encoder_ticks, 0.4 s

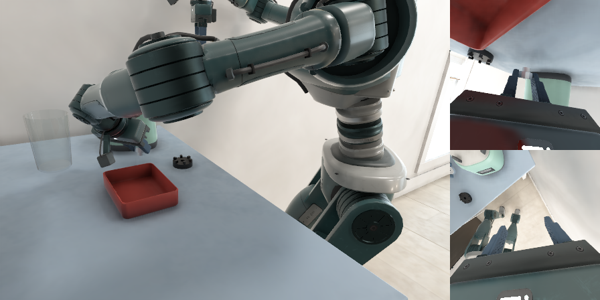R joints 105 47 -83 108 -75 104 -141, 416 -195 266, 0 0 -100, 40 -92 0, 77. L joints 74 46 -94 85 -52 53 -77, 483 109 43, -8 -73 -67, 99 -10 0, 27. Torso joints 421. Base. Camera 142 780 330, 17 -91 -37, -98 -20 4
3242,2588,1106,3272,1199,3231,445,77,2890,2568,978,3020,1461,2653,1167,27,421,0,0,2048

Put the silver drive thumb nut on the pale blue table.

3243,2588,1106,3273,1199,3231,445,77,2867,2558,979,3001,1460,2646,1146,0,421,0,0,2048
